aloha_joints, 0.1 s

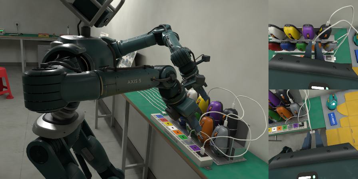R joints 115 75 -109 121 86 -53 15, 482 -259 1001, 55 32 -77, 54 -84 3, 15. L joints 114 2 -107 86 77 -91 98, 536 7 1023, 56 33 -76, 34 -93 -16, 11. Torso joints 345. Base. Camera 387 -961 1307, -14 95 -28, 98 17 7
[1.985, 0.036, -1.868, 1.497, 1.348, -1.596, 1.707, 0.10, 2.000, 1.312, -1.907, 2.113, 1.504, -0.919, 0.270, 0.13, 0.345, 0.000, 0.000, 0.000]

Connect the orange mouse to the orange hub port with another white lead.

[1.954, -0.001, -1.911, 1.463, 1.282, -1.561, 1.869, 0.00, 1.964, 1.314, -1.920, 2.071, 1.486, -0.852, 0.251, 0.00, 0.345, 0.000, 0.000, 0.000]
